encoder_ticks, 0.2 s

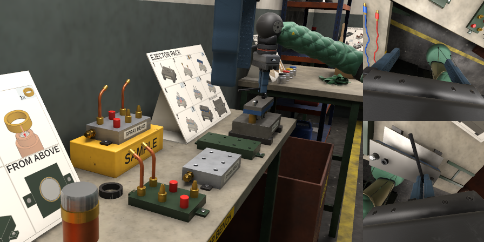R joints 115 84 -93 126 -75 106 15, 531 -474 149, 0 0 -100, 48 -88 0, 5. L joints 148 73 -109 115 -59 116 -134, 515 451 351, 0 0 -100, 0 -100 0, 110. Torso joints 506. Camera 465 835 403, 25 -93 -28, -96 -27 4
3352,3007,995,3478,1196,3252,2219,5,3729,2882,809,3360,1382,3363,529,110,506

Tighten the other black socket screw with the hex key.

3355,3004,999,3476,1200,3258,2224,0,3729,2883,809,3360,1382,3363,529,110,506
